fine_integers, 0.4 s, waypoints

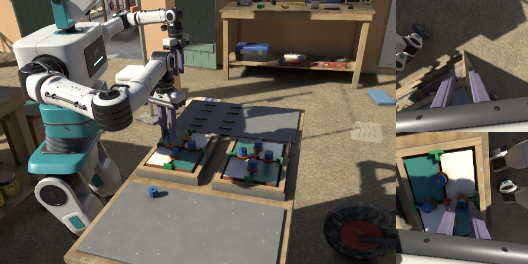R 389 -124 86, 0 0 -100, -85 53 0, 24. L 377 411 126, 0 0 -100, 60 80 0, 29. Camera 556 -1146 659, -6 87 -48, 100 4 -4
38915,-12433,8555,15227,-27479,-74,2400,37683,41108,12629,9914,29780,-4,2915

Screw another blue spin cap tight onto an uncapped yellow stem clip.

38894,-12445,7691,15233,-27484,-73,13,37692,41092,12633,9897,29785,-3,2915
